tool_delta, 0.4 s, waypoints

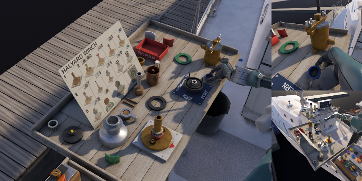R 387 1080 1183, -62 74 25, 36 -1 93, 22, tips 16 19 124, 15 69 125, 6 43 71, -10 40 63, -21 39 57. Base. Camera 1094, 1 71 71, 100 -1 0

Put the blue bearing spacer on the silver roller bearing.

R504490488501500499485t500507499i501494499m500500495r500500495l500501497 B500500500
